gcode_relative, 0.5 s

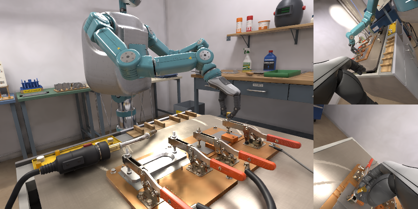R 631 -282 900, 0 0 -100, 87 -49 0, 7, tips 15 34 124, 24 57 125, 6 55 125. L 424 284 1004, 4 -17 -98, -24 96 -18, 96, tips 15 12 123, 21 -106 124, 4 -106 125. Base. Camera 670 -1003 1119, -40 88 -24, 92 40 -6

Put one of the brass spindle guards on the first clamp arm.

T1 G91 G1 X0.1 Y0.0 Z-3.5 A0.0 B0.0 C0.0 S0.0
T1 M100 (thumb) 1.1 0.6 -0.8
